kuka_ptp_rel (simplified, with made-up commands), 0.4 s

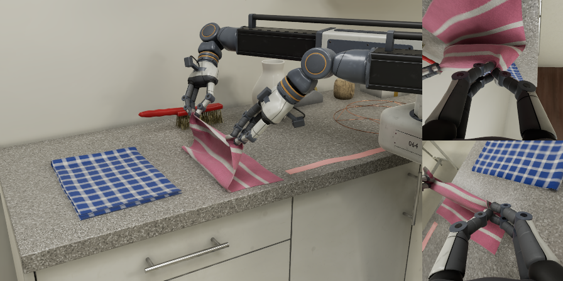R joints 64 90 216 43 -103 7, 449 -627 1023, 51 48 -71, 48 -85 -24, 0, tips 0 -7 146, 12 4 148, -12 1 145. L joints -57 91 100 -10 -47 -56, 453 -389 1023, 48 -50 -72, 52 82 -23, 0, tips 0 8 146, 12 -5 147, -12 -5 147. Torso joints 684. Camera 978 480 1390, -43 -83 -35, -88 47 -3

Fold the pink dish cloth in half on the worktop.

R: PTP_REL {A1 -4.96, A2 3.25, A3 23.8, A4 -2.94, A5 1.24, A6 19.94}
L: PTP_REL {A1 4.43, A2 3.71, A3 45.3, A4 4.58, A5 -7.10, A6 8.32}
